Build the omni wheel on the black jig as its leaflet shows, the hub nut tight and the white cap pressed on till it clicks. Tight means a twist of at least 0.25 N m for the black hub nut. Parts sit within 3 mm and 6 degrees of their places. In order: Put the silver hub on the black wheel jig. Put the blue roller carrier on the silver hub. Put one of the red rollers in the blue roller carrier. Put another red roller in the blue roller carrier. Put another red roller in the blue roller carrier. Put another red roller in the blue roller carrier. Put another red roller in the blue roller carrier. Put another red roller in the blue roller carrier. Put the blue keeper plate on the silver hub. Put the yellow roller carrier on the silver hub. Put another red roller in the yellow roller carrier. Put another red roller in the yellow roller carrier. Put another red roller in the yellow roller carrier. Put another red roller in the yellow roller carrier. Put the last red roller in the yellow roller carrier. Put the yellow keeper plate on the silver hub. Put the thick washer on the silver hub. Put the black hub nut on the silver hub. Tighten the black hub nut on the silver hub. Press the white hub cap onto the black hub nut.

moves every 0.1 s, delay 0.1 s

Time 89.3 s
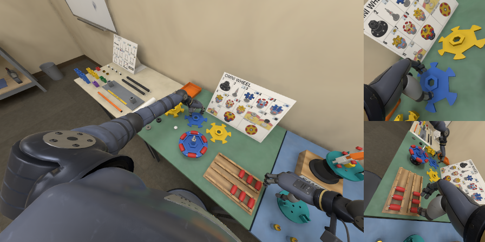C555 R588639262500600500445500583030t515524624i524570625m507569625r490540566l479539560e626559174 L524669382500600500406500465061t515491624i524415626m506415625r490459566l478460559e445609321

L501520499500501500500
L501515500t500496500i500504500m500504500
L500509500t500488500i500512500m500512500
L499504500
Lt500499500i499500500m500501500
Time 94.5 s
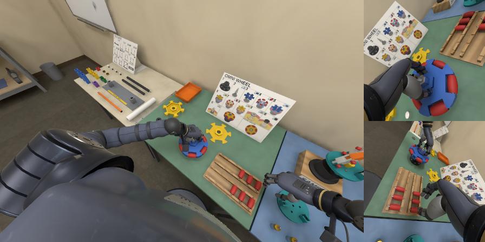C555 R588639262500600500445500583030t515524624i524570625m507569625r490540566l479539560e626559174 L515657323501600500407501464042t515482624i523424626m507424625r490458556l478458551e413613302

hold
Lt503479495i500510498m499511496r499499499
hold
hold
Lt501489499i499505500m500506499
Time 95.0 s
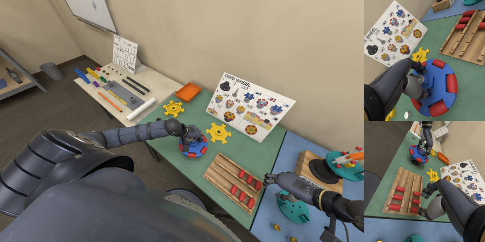C555 R588639262500600500445500583030t515524624i524570625m507569625r490540566l479539560e626559174 L515658323501600500407501464042t515482624i524424625m506424625r490457556l478458551e413614301

Lt499500500i499500500m500500501r501500500
Lt499501500i500498500m500498500
L500497499t500502500i500497500m500497500
L500485499t500503500i500496500m500496500
L500471500t500508500i500493500m500493500r500501502l500501501
L500458501t500507500r500503503l500500503
L498452505r499502506l500501504
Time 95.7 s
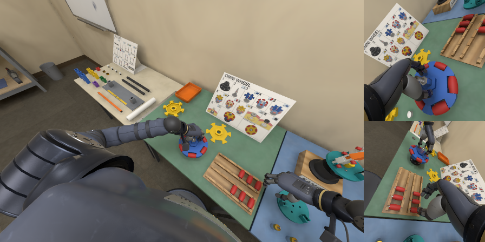C555 R588639262500600500445500583030t515524624i524570625m507569625r490540566l479539560e626559174 L515652323501600501407501464052t515487624i524419626m506419626r491458556l478459551e413612303

L491468522500497500500r499501504
L484490540499494501500r500500503l501502504
L480503549499493500500r500500502
L479509551500493500500r500500502l501501503
L479512550500493500500r500500502
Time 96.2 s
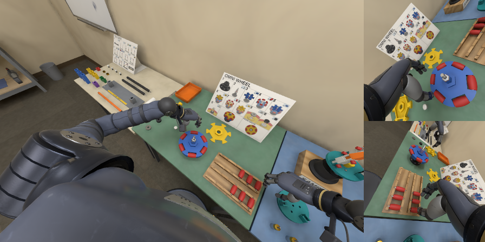C555 R588639262500600500445500583030t515524624i524570625m507569625r490540566l479539560e626559174 L509639338501600500410500457061t515492624i524415626m506415625r490460562l479461557e410605310

L480513549500493500500r500500502l500500502
L481513549501493500500r500500502
L481515549501493500500r500500502
L480516548500493500500
L480516548500492500500
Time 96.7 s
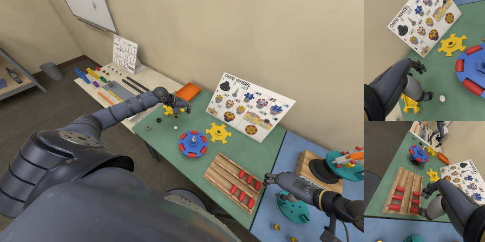C555 R588639262500600500445500583030t515524624i524570625m507569625r490540566l479539560e626559174 L498646365500600500416500446061t515492624i524415626m506415625r490460565l478461560e409601312

L481517548501492500500
L481518547501493500500
L481519547501493500500
L482521545500493501500
L485525538500494501500
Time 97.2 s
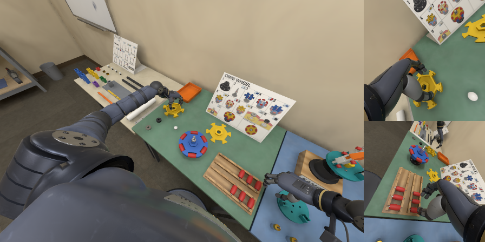C555 R588639262500600500445500583030t515524624i524570625m507569625r490540566l479539560e626559174 L487656392501600500424500434061t515492624i524415626m506415625r490460566l478461560e417602317

L489526529501495500500
L494523515501497500500
L498519504
L500511500
hold
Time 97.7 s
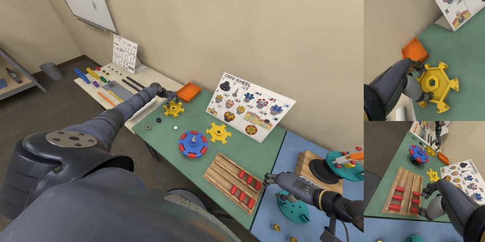C555 R588639262500600500445500583030t515524624i524570625m507569625r490540566l479539560e626559174 L482668405501600499429500429061t515492624i524415626m506415625r490460566l478461560e428604321

hold
hold
L500510499
L501519498
L501520498500501500500
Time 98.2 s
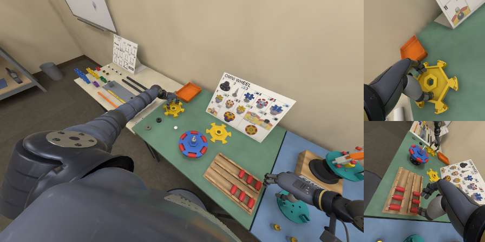C555 R588639262500600500445500583030t515524624i524570625m507569625r490540566l479539560e626559174 L482672405500600500429500429061t515492624i524415626m506415625r490460566l478461560e429605321

L500515500t500496500i500504500m500504500
L500509500t500488500i500511500m500512500
Lt500488500i500511500m500512500
L499501500t500498500i500503500m500503500
Lt501496499i500500499m500500499r500500499l500500499
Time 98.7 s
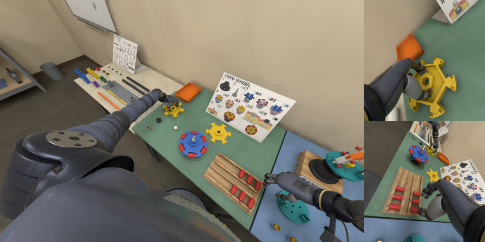C555 R588639262500600500445500583030t515524624i524570625m507569625r490540566l479539560e626559174 L482678405500600500429500430045t515484625i524424626m506424626r490460566l478461560e433607321

Lt501487498i499504499m500503498r500500497l501500497
L500499500t501481497i499508499m500507498
L501488499r500500497
L502474497500501500500t501480496i499513498m500512497r500500497l501500497
L505463488500503500500m499513497
L509459476500505500500t501480496r500500497
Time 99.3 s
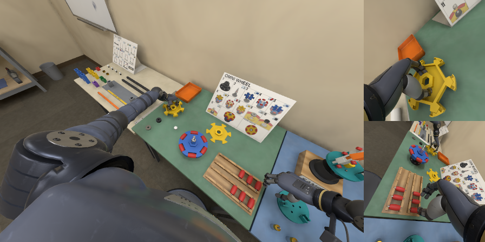C555 R588639262500600500445500583030t515524624i524570625m507569625r490540566l479539560e626559174 L483673404500600500428500430043t515481624i523423625m507423625r490460562l479461556e429605320

L513462466500506500500r500500497l500500498
L515467462500506500500
L516471460500506500500
L517472459499506499500t501478495r500499498l500499498
L517474458499506499500
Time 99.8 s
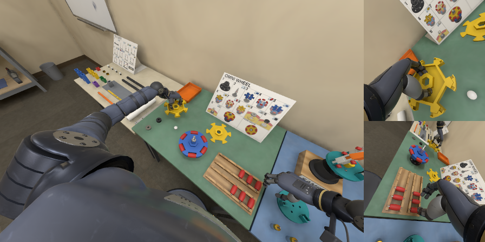C555 R588639262500600500445500583030t515524624i524570625m507569625r490540566l479539560e626559174 L490654386499600501422500438042t515482624i523424625m506424625r490460559l479461553e414602315

L517476457499506500500
L518477456499506500500r499499499l500499499
L518478456500506500500e492495499
L518479455499506500500
L518480455499506500500r500498499l500499500
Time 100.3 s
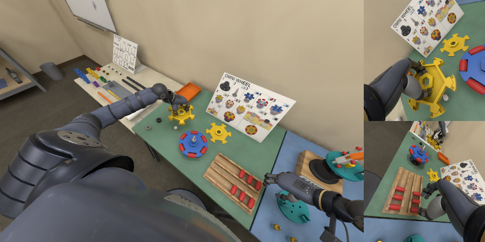C555 R588639262500600500445500583030t515524624i524570625m507569625r490540566l479539560e626559174 L499641362500600501415500447042t515482624i523424625m506424625r490459557l478459551e408600313

L518482455499506500500
L518484454499506500500
L519486454500506500500
L518490455500506500500
L516498460499506500500
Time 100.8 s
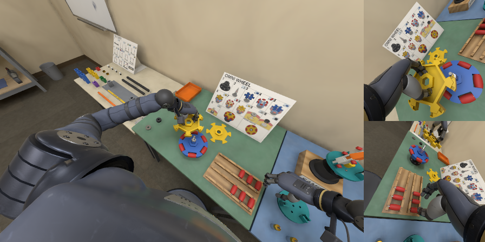C555 R588639262500600500445500583030t515524624i524570625m507569625r490540566l479539560e626559174 L509632337500600501410500457042t515482624i523424625m506424625r490457556l478458551e410602313

L513507468499505500500
L507513482
L502514494
L500509499
L499503500
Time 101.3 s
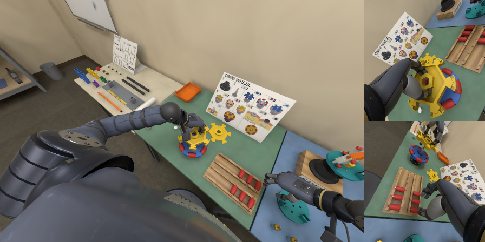C555 R588639262500600500445500583030t515524624i524570625m507569625r490540566l479539560e626559174 L514635323500600500407500463042t515482624i523424625m506424625r490457556l478458551e414607310

hold
hold
L501504500
L501508500500501499500
L501509500
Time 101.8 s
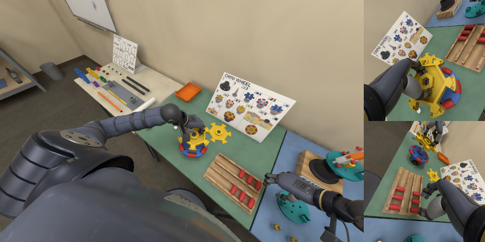C555 R588639262500600500445500583030t515524624i524570625m507569625r490540566l479539560e626559174 L514637323500600500407500463042t515482624i523424625m506424625r490457556l478458551e414608310

L501509500
L501510500m500511498
L501511499
L501512499
L500513500
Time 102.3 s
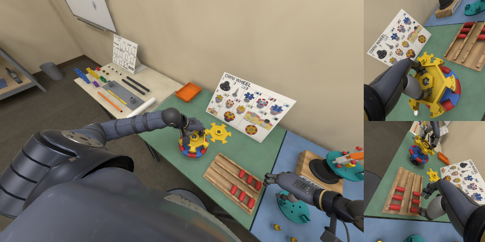C555 R588639262500600500445500583030t515524624i524570625m507569625r490540566l479539560e626559174 L515643323500600500407500464042t515482624i523424625m506424625r490457556l478458551e413609308

L500512500
L500511500
L500512500
L500513500
L500512500
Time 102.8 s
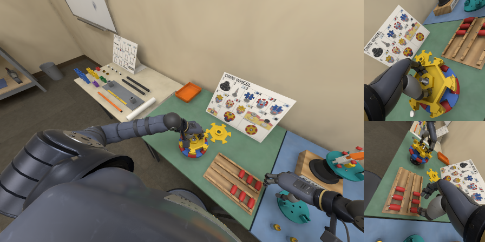C555 R588639262500600500445500583030t515524624i524570625m507569625r490540566l479539560e626559174 L515650323500600500407500464042t515482624i523424625m506424626r490457556l478458551e413611305

L499509500
L499505500
L500501500
hold
hold
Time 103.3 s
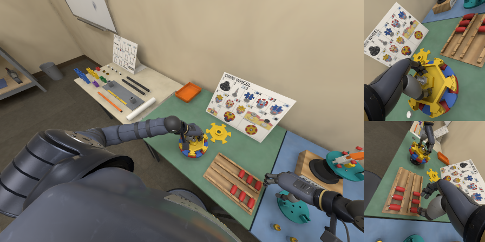C555 R588639262500600500445500583030t515524624i524570625m507569625r490540566l479539560e626559174 L515654323500600500407500464042t515482624i523424625m506424626r490457556l478458551e413612304

L500500500499500500500t500489498i500506499m500506498
L500499500t500499500i500500501m500501500
Lt500501500i500498500m500498500
L500497500t500502500i500497500m500497500
L500487500t500503500i500496500m500496500
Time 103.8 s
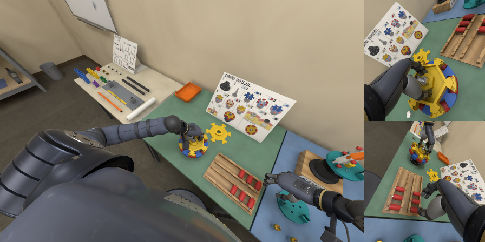C555 R588639262500600500445500583030t515524624i524570625m507569625r490540566l479539560e626559174 L515654323500600499407500464046t514484625i524423626m506423626r490457556l478458551e413612304

L500474500t500508500i500493500m500493500r500501502l500501501
L498462502r500503503l501502505
L494457507500501500500t501505500r500502506l500501503
L485470521500502500500r500501504l501501506
L476487535500503500500l500501504
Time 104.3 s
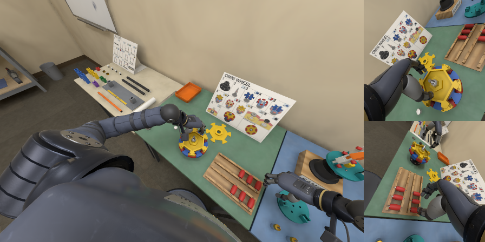C555 R588639262500600500445500583030t515524624i524570625m507569625r490540566l479539560e626559174 L513637326501600499406501465061t515492625i524416626m506415626r490460560l478460555e413607309

L471497542500503500500r500499504
L470501543500503500500
L470503542500503500500t500499500r500500502l501500501
L471504542501503500500r500500502l501500501
L471504542501503500500r500501501
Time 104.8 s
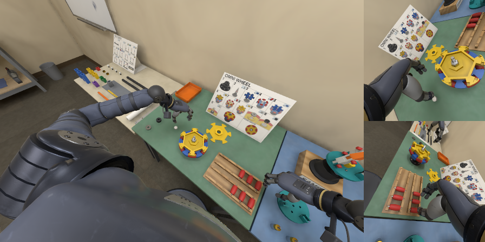C555 R588639262500600500445500583030t515524624i524570625m507569625r490540566l479539560e626559174 L498636348500600499405500470061t515492625i524416626m506415626r490459565l479461559e402594312

L471504541500503500500
L474504536500502500500
L478503531501502500500
L483502523
L489501515500501501500
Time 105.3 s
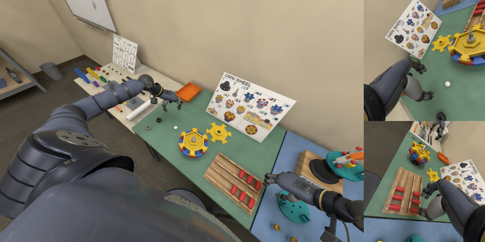C555 R588639262500600500445500583030t515524624i524570625m507569625r490540566l479539560e626559174 L484638368501600500403500475060t515491625i524416626m506415626r490460566l479461559e399589313

L495500508
hold
hold
hold
B498500505
B493500518
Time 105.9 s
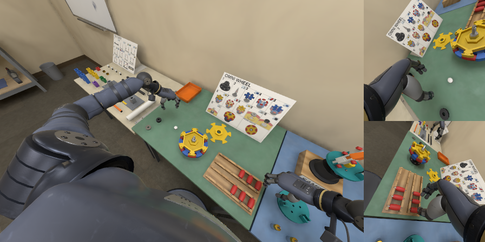C555 R588639262500600500445500583030t515524624i524570625m507569625r490540566l479539560e626559174 L481638371500600500403500475060t515491625i524416626m506415626r490460566l479461559e400589314

L499500499 B487500536
R498499499 L497500498 B481499551
L496499498 B478499560
R498499500 L497499499 B478499560
B480499554
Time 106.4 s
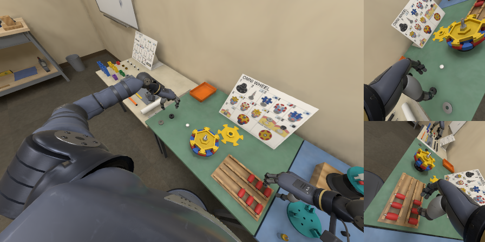C555 R588639262500600500445500583030t515524624i524570625m507569625r490540566l479539560e627559174 L481639371499600500403499475060t515491625i524415626m506415626r490460566l479461559e400589314

B484499543
R502501500 B490500526
L502500501
R501500500 L503500501
L503501501500500500500
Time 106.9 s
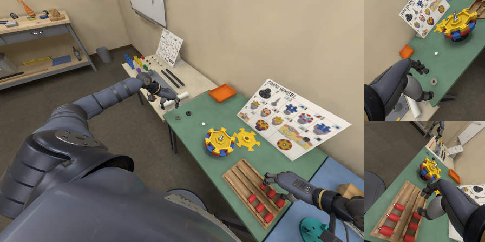C554 R588639263500600500445500583030t515524624i524570625m507569625r490540566l479539560e627559175 L481638372500600500403500475060t515491625i524415626m506415626r490460566l479461559e400589314

hold
hold
hold
R500500499
hold
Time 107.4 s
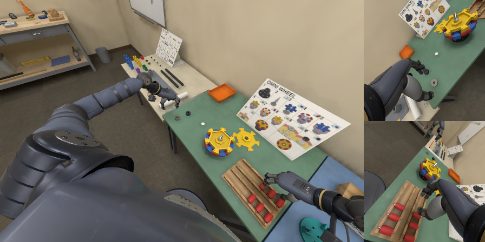C555 R588638262500600500445500583030t515524624i524570625m507569625r490540566l479539560e627559175 L482638371500600500403500475060t515491625i524415626m506415626r490460566l479461559e400589314

hold
R500500500
R497503497
R492512492
R488524489
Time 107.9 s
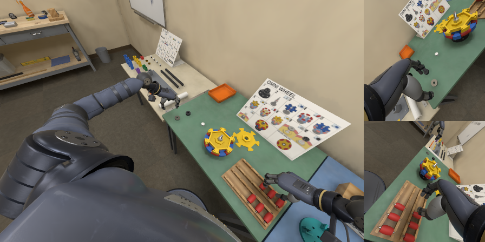C555 R588639262500600500445500583030t515524624i524570625m507569625r490540566l479539560e626559174 L481639371500600500403500475060t515491625i524415626m506415626r490460566l479461559e400589314

R488537490
R492545492
R496544495500499500500
R498536498
R499526500
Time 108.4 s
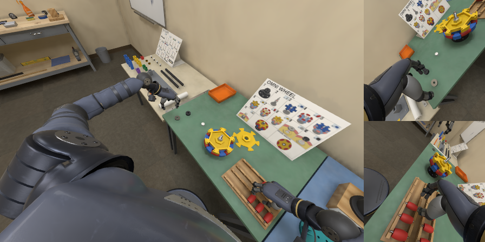C555 R583659257500600500444500583030t515524624i524570625m507569625r490540566l479539560e627568178 L481638371500600500403500475060t515491625i524415626m506415626r490460566l479461559e400589314

R500516500
R501507500
hold
hold
R500508498
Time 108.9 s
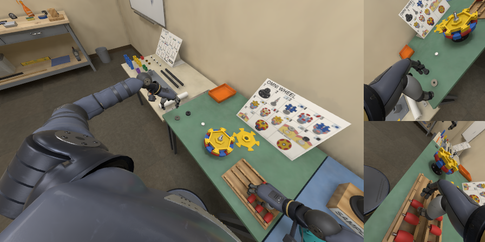C555 R583667257500600500444500583030t515524624i524570625m507569625r490540566l479539560e627572180 L481639371500600500403500475060t515491625i524415626m506415626r490460566l479461559e400589314

R500517497500499500500
R499518498
R500514500t500503500i500497500m500497500
R500509500t500511500i500489500m500489500
R500504500t500502500i499500500m500500501
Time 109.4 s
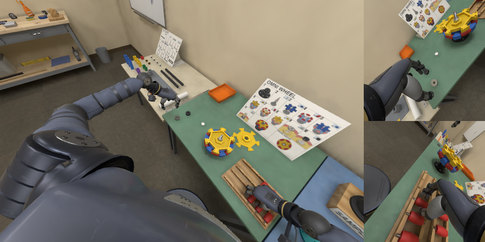C555 R583674256500600500443500582030t515524624i524569625m507569625r490540566l479539560e626576182 L481639371500600500403500475060t515491625i524415626m506415626r490460566l479461559e400589314

R500501500t501507498i499498499m500498499r500500499l500500499
Rt501511497i499498499m499497498r500500497l501500497
Rt501513497i500494499m499494498
R500498500r500500497l501501497
R500487500t501512497i499494499m500494498r500500497l501500497
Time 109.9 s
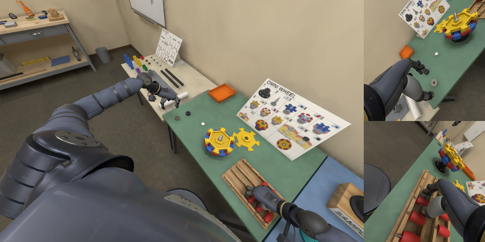C555 R583675256500600500443500582020t515530624i523565625m506565625r490540563l479539557e626577183 L481639371500600500403500475060t515491625i524415626m506415626r490460566l479461559e400589314

R499475503t501512497m500493498
R495467514498503499500i499493498r500500497l500500498
R489464527496505499500t501513497r500500497l500500498
R486466535496507499500
R485470540496507498500t501513496r500501498l500501498
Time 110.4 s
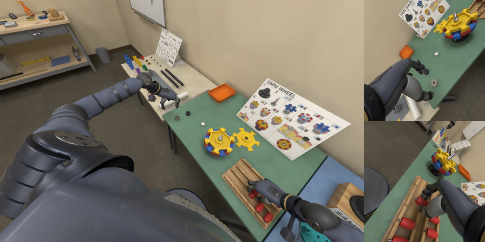C554 R580662262501600497447503585019t515531624i523564625m506564625r490540559l479539554e627574183 L482638371500600500403500475060t515491625i524415626m506415626r490460566l479461559e400589314

R485473542496507498500e501521538
R484475543496507499500e500520545
R484477543496507499500r499501499l500501499
R483478543496506498500
R483479544496506498500
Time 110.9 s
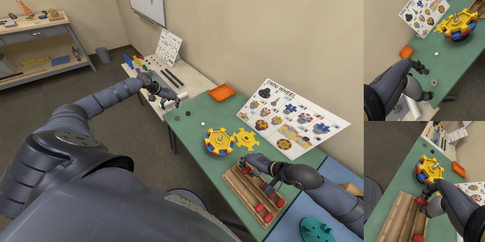C555 R572647285503599489459511591019t515531624i523564625m506564625r490541557l479541552e627585204 L481638371500600500403500475060t515491625i524415626m506415626r490460566l479461559e400589314

R482481545496507498500r500502499l500501499
R482482546496507498500
R483484546496507498500
R483487546496507499500
R482489547496507499500
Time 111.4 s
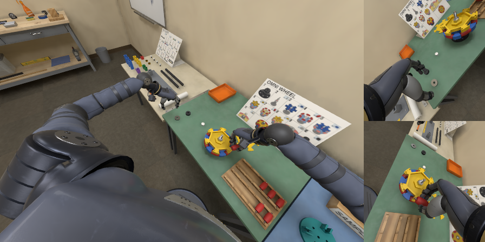C555 R563637310504598480472520594018t515531624i523564625m506564625r490543556l478542550e619591235 L481638371500600500403500475060t515491625i524415626m506415626r490460566l479461559e400589314

R481492547496507498500
R482498547497506498500
R483508545497506498500e467494540
R485518541497507498500
R490528528497506498500
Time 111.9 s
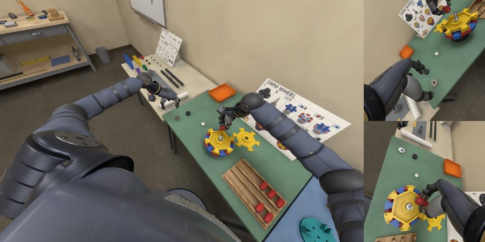C555 R553635335504596471484529594018t515531624i524564625m506564625r490543556l478542550e602589261 L482639371500600500403500475060t515491625i524415626m506415626r490460566l479461559e400589314

R495533514498504499500
R499528505
R501520500501501500500
R501511499
hold
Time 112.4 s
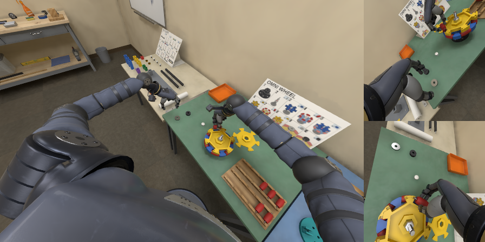C555 R549649343503594467491533594018t515531624i524564625m506564625r490543556l478542550e591593267 L481639371500600500403500475060t515491625i524415626m506415626r490460566l479461559e400589314

hold
R499503500500500499500
R499506501
R500508501
R500507500
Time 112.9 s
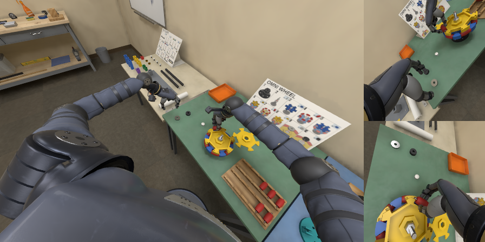C555 R549651344504594467492533594018t515531624i524564625m506564625r490543556l478542550e591593267 L482639371500600500403500475060t515491625i524415626m506415626r490460566l479461559e400589314

R500505499
hold
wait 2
R500499500t500506498i499497499m500497499
R500498500t501500500i500499500m500499500
Rt500499500i500502500m500502500
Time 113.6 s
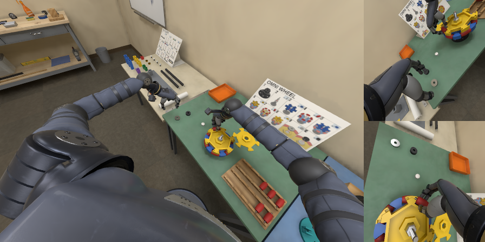C555 R549653344504594467492533594019t515531624i523564625m506564625r490543556l478542550e590594267 L482639371500600500403500475060t515491625i524415626m506415626r490460566l479461559e400589314

R501497500t500498500i500503500m500503500
R501487499t500497500i500504500m500504500
R502475497501499500500t500496500m500503500r500500501l500500501
R509470486503496501500t500496500i500502500r500498504l500498504e524490489
R518471474504493502500i500501500m500501500r500499503l501497504e536491477
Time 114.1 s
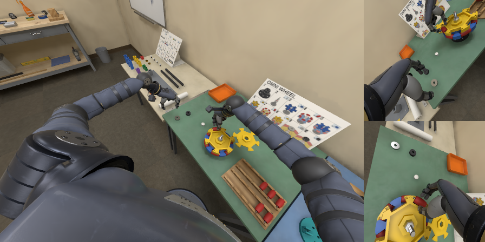C555 R550647343504595468491532594027t515527624i523568625m506569625r490543556l478542551e592592267 L482639371500600500403500475060t515491625i524415626m506415626r490460566l479461559e400589314

R526481464504493502500i500501500r500498506l500499503
R530492459504493502500l500500502
R530500457504492502500r500500504l500500502
R530505457504492502500r500500502
R530508458504493502500r500500502l501500502
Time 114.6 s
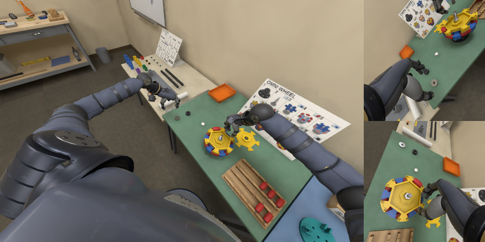C555 R563639325505597477477523595030t515524624i523569625m506569625r490541563l478540555e612591247 L481639371500600500403500475060t515491625i524415626m506415626r490460566l479461559e400589314

R529509458504493502500r500500502
R529512458504492502500r500500502l500500502
R530513459504492502500l500500502
R530514460504493502500
R529515460504493502500
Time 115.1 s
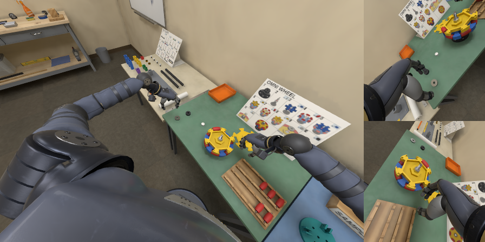C555 R580645302504599487463514592030t515524624i523569625m506569625r490541566l478540558e625588216 L481639371500600500403500475060t515491625i524415626m506415626r490460566l479461559e400589314

R528517460504492502500l501499501
R528519461504493502500
R528520461504493502500
R527522463504493502500
R522524470504494501500
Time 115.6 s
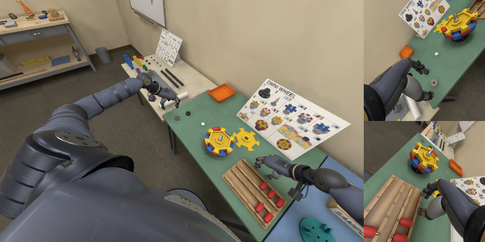C555 R595654280502600496450505587030t515524624i523569625m506569625r490541566l479539560e628578191 L481639371500600500403500475060t515491625i524415626m506415626r490460566l479461559e400589314

R516525479503495501500
R508523489
R502518496
R500510499500499500500
hold
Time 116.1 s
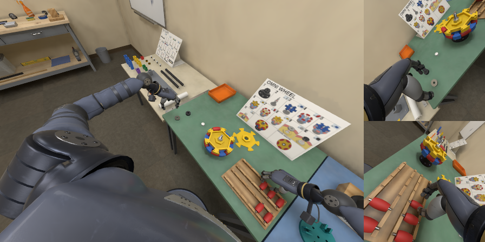C555 R602666270500600500445500583030t515524624i523569625m506569625r490541566l479539560e627577185 L481639371500600500403500475060t515491625i524415626m506415626r490460566l479461559e400589314

hold
hold
R500508500e501502505
R500517499500499500500
R500518499
